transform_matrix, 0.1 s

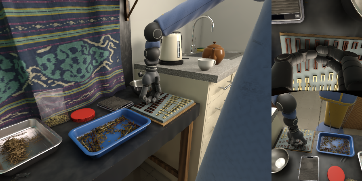R 709 -130 32, 6 2 -100, 26 -96 0, 0, tips 0 -11 159, 15 8 160, -15 8 160. Base. Camera 49 311 385, 83 -45 -34, -49 -87 -4
matrix: 0.963 0.264 0.056 0.709 0.263 -0.965 0.018 -0.130 0.059 -0.003 -0.998 0.032; gripper: 0.000; thumb: 0.000 -0.011 0.159; index: 0.015 0.008 0.160; middle: -0.015 0.008 0.160
base: 0.000 0.000 0.000

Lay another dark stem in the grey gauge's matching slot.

matrix: 0.963 0.264 0.057 0.709 0.263 -0.965 0.018 -0.130 0.059 -0.003 -0.998 0.032; thumb: 0.000 -0.012 0.159; index: 0.015 0.009 0.160; middle: -0.015 0.009 0.160
